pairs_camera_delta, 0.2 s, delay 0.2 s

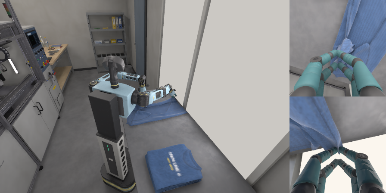R 380 -7 1680, 53 45 72, -26 -72 64, 0, tips 18 -6 131, 19 9 131, -19 6 132, -19 -4 132. L -27 -6 1476, 0 78 63, 55 52 -65, 0, tips 19 2 131, 19 -7 133, -19 -7 132, -19 7 132. Base. Camera 1810, 1 -83 -56

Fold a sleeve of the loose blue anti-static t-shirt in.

R: thumb thumb_x=+0 thumb_y=+28 thumb_z=-20 index index_x=+0 index_y=-41 index_z=-32 middle middle_x=+0 middle_y=-40 middle_z=-34 ring ring_x=+0 ring_y=+41 ring_z=-37 | L: position x=+0 y=+0 z=+0 thumb thumb_x=-1 thumb_y=-29 thumb_z=-21 index index_x=+0 index_y=+42 index_z=-35 middle middle_x=+0 middle_y=+42 middle_z=-36 ring ring_x=+0 ring_y=-42 ring_z=-36 | base forward=+0 left=+0 turn_left=+0.0
